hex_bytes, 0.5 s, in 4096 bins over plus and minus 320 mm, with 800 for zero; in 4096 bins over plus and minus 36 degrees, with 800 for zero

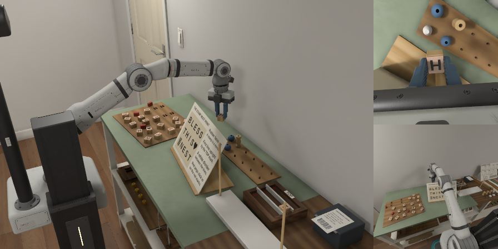R 118 794 1610, 1 100 -1, 86 -1 -51, 27. Base. Camera 978, -2 46 89, 100 5 0

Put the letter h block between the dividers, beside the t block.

800800800800800800FFF696800801
